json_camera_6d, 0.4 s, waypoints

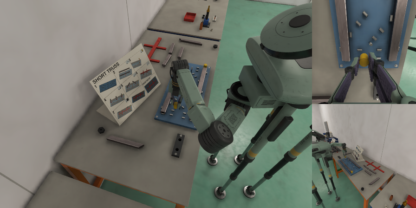R 111 -7 1078, 1 66 75, 95 23 -21, 23. Base. Camera 919, 0 -65 -76
{"arm": {"position": [0.111, -0.007, 1.078], "rotation": [0.313, -0.717, 0.623, 0.950, 0.232, -0.210], "gripper": 0.023}, "base": [0.000, 0.000, 0.000]}

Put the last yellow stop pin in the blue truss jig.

{"arm": {"position": [0.126, -0.122, 1.177], "rotation": [0.312, -0.721, 0.619, 0.950, 0.235, -0.206], "gripper": 0.014}, "base": [0.000, 0.000, 0.000]}
